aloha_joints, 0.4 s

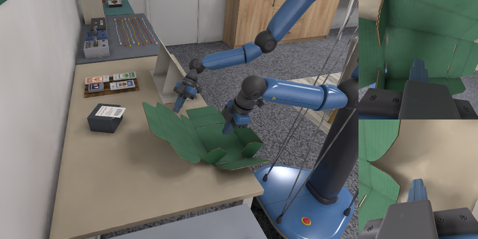R joints 11 25 53 35 -53 -64, 684 -231 841, 54 36 -76, 60 -80 5, 0. L joints -14 14 87 12 -87 17, 554 46 900, 19 -27 -95, 1 -96 28, 0. Torso joints 762. Base. Camera 902 725 1492, -19 -79 -58, -97 25 -1
[-0.249, 0.252, 1.522, 0.217, -1.519, 0.300, 0.00, 0.195, 0.438, 0.927, 0.612, -0.917, -1.121, 0.00, 0.762, 0.000, 0.000, 0.000]

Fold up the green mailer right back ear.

[-0.259, 0.379, 1.100, 0.296, -1.263, 0.230, 0.00, 0.191, 0.442, 0.918, 0.606, -0.911, -1.116, 0.00, 0.762, 0.000, 0.000, 0.000]
